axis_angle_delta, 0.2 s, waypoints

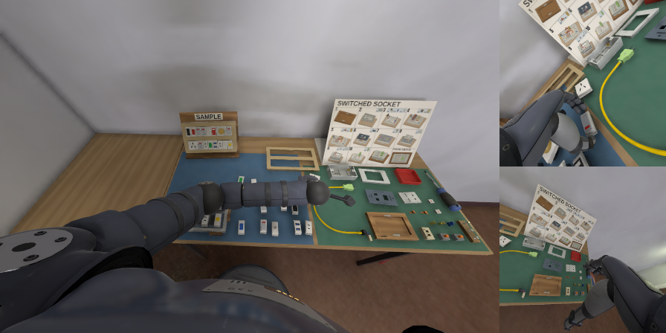R 360 -470 351, 0 0 -100, 97 -25 0, 96, tips 15 -12 123, 21 106 124, 4 106 125, -13 107 122, -28 104 102. L 488 -141 37, 0 0 -100, -100 9 0, 53, tips 15 -13 124, 24 -81 125, 6 -81 125, -10 -41 66, -21 -39 60. Base. Camera 123 17 655, 59 14 -80, 23 -97 0

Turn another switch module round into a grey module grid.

right position: 0.0 0.0 0.0
left position: 0.0 0.1 -0.8; rotation: -0.85 0.51 -0.15 0.1; thumb: 0.0 0.0 0.0; index: 0.0 0.0 0.0; middle: 0.0 0.0 0.0; ring: 0.0 0.0 0.0; little: 0.1 0.0 -0.1
